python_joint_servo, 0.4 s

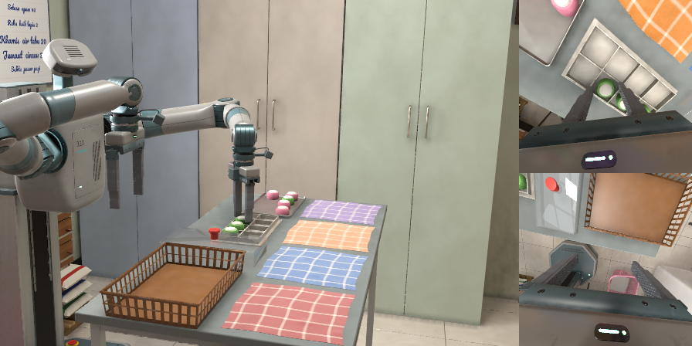R joints 131 66 -103 130 -62 98 -116, 403 -333 201, 0 0 -100, 0 -100 0, 128. L joints 100 30 -99 103 -83 83 -67, 592 118 39, 0 -1 -100, 66 -75 0, 62. Torso joints 557. Base. Camera 1005 -1646 569, -20 96 -21, 98 20 2
right.servo_j([2.284, 1.151, -1.805, 2.272, -1.082, 1.708, -2.021])
right.gripper.move(0.128)
left.servo_j([1.739, 0.530, -1.734, 1.797, -1.447, 1.456, -1.166])
left.gripper.move(0.062)
torso.move(0.557)
base.move(0.000, 0.000, 0.000)

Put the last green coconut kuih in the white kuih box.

left.servo_j([1.781, 0.550, -1.732, 1.786, -1.406, 1.477, -1.200])
